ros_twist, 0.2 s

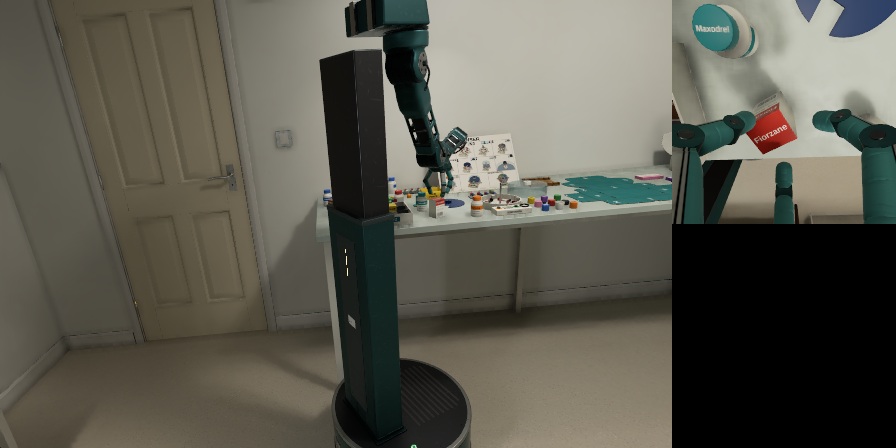R 432 256 959, 0 0 -100, 53 -85 0, 64, tips 0 -40 153, 35 20 153, -35 20 152. Base. Camera -687 -1013 1396, 41 86 -31, 89 -46 -9

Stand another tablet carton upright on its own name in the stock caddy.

twist: {linear: {x: 0.001, y: 0.001, z: -0.042}, angular: {x: 0.00, y: 0.00, z: 0.00}}
gripper: {position: 0.064}
thumb: {thumb_x: 0.000, thumb_y: 0.000, thumb_z: 0.000}
index: {index_x: 0.000, index_y: 0.000, index_z: 0.000}
middle: {middle_x: 0.000, middle_y: 0.000, middle_z: 0.000}
cmd_vel: {linear: {x: 0.000, y: 0.000}, angular: {z: 0.00}}
